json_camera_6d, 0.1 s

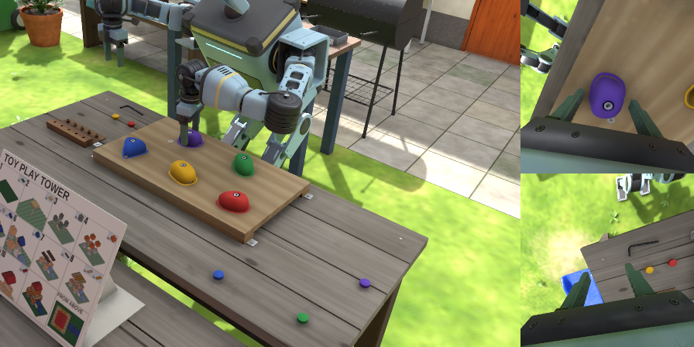R -522 -405 1880, -10 83 54, 75 42 -51, 62. L -222 -122 1660, -9 83 54, -28 50 -82, 81. Base. Camera 1684, 9 -84 -54
{"right": {"position": [-0.522, -0.405, 1.880], "rotation": [0.658, -0.356, 0.664, 0.746, 0.424, -0.512], "gripper": 0.062}, "left": {"position": [-0.222, -0.122, 1.660], "rotation": [0.956, 0.227, -0.187, -0.279, 0.501, -0.819], "gripper": 0.081}, "base": [0.000, 0.000, 0.000]}

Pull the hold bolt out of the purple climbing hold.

{"right": {"position": [-0.522, -0.405, 1.880], "rotation": [0.658, -0.356, 0.664, 0.746, 0.425, -0.512], "gripper": 0.062}, "left": {"position": [-0.223, -0.113, 1.666], "rotation": [0.956, 0.227, -0.186, -0.279, 0.501, -0.819], "gripper": 0.081}, "base": [0.000, 0.000, 0.000]}
